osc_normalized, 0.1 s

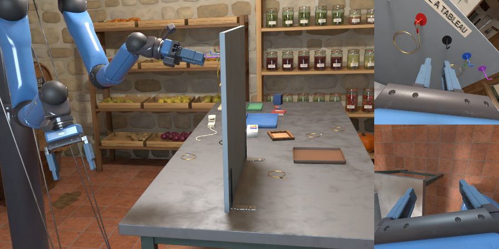R 403 -491 983, 29 -20 -94, -93 -28 -23, 94. L 691 -125 1248, 97 -2 -25, 9 -89 44, 26. Base. Camera 1017 -1584 1394, -24 94 -24, 97 24 -5

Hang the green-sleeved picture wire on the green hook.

[0.000, 0.000, 0.000, 0.000, 0.000, 0.000, -1.00, -0.003, -0.136, 0.001, -0.041, -0.017, -0.023, 0.45, 0.000, 0.000, 0.000]
